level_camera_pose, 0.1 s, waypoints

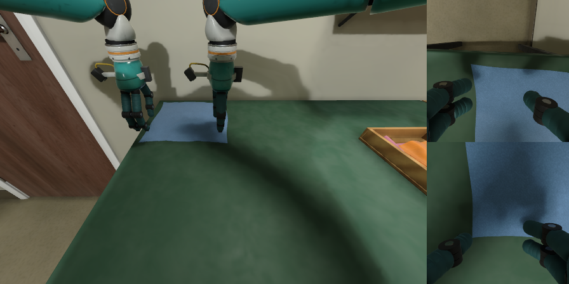R 18 217 357, 0 100 0, 1 0 100, 53, tips 0 -36 145, 12 35 147, -12 34 147. L -186 217 359, 0 100 0, 1 0 100, 54, tips 0 36 145, 12 -35 147, -12 -35 147. Base. Head 0 40. Camera 272, 0 64 76, 100 0 0
R505554339500600500501500600053t500500500i500500500m500500500 L454554340500600500501500600054t500500500i500500500m500500500 B500500500 E500500

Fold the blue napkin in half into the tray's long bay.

R504557339500600500502500600054 L454557341500600500501500600054i500501499m500499500 B500499500 E495500
